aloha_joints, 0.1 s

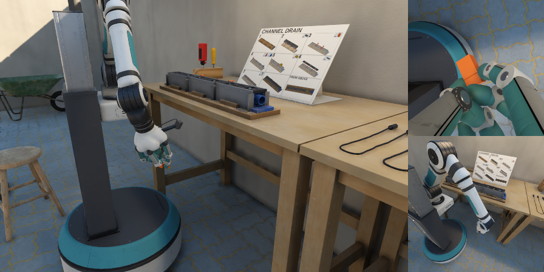R joints 94 32 110 23 52 42, 107 -458 712, 31 17 -93, -83 -44 -35, 18, tips 0 29 97, 15 -4 150, 5 -10 114, -6 -9 116, -16 -5 151. Torso joints 496. Base. Camera -107 -1252 1100, 40 85 -34, 90 -43 -1
[1.635, 0.555, 1.921, 0.396, 0.900, 0.738, 0.12, 0.000, 0.029, 0.097, 0.015, -0.004, 0.150, 0.005, -0.010, 0.114, -0.006, -0.009, 0.116, -0.016, -0.005, 0.151, 0.496, 0.000, 0.000, 0.000]

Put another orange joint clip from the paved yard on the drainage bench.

[1.635, 0.565, 1.922, 0.399, 0.890, 0.732, 0.11, 0.000, 0.028, 0.099, 0.009, -0.004, 0.147, -0.004, -0.012, 0.106, 0.003, -0.010, 0.108, -0.009, -0.003, 0.148, 0.512, 0.000, 0.000, 0.000]
